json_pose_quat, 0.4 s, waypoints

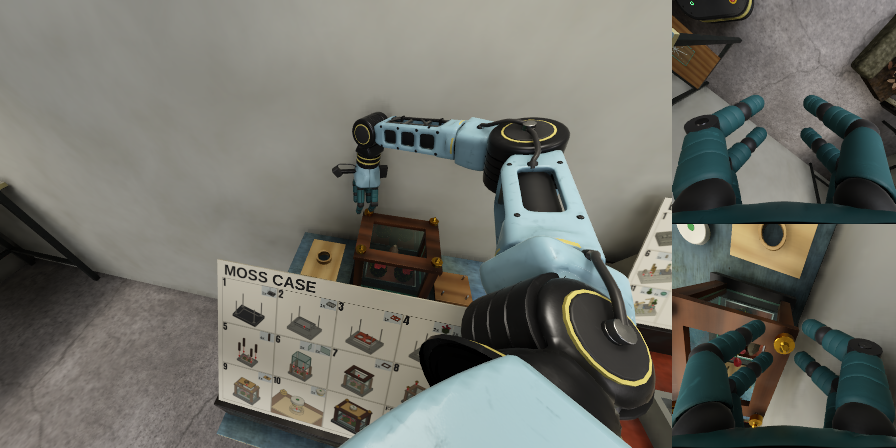R 507 -467 232, 1 0 -100, 83 -56 1, 33, tips 18 -25 131, 19 25 131, -19 19 131, -19 -20 130. L 444 393 297, 0 0 -100, 10 100 0, 36, tips 19 26 131, 19 -26 131, -19 -26 131, -19 26 131. Base. Head -39 44. Camera 118 -52 697, 56 -45 -70, -62 -78 0
{"right": {"position": [0.507, -0.467, 0.232], "rotation": [0.002, 0.882, 0.471, 0.002], "gripper": 0.033, "thumb": [0.018, -0.025, 0.131], "index": [0.019, 0.025, 0.131], "middle": [-0.019, 0.019, 0.131], "ring": [-0.019, -0.020, 0.130]}, "left": {"position": [0.444, 0.393, 0.297], "rotation": [0.002, 0.049, 0.999, 0.000], "gripper": 0.036, "thumb": [0.019, 0.026, 0.131], "index": [0.019, -0.026, 0.131], "middle": [-0.019, -0.026, 0.131], "ring": [-0.019, 0.026, 0.131]}, "base": [0.000, 0.000, 0.000], "head": [-0.675, 0.769]}

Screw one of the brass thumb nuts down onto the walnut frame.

{"right": {"position": [0.485, -0.441, 0.265], "rotation": [0.003, 0.619, 0.785, -0.001], "gripper": 0.034, "middle": [-0.019, 0.025, 0.131], "ring": [-0.019, -0.025, 0.130]}, "left": {"ring": [-0.019, 0.025, 0.131]}}
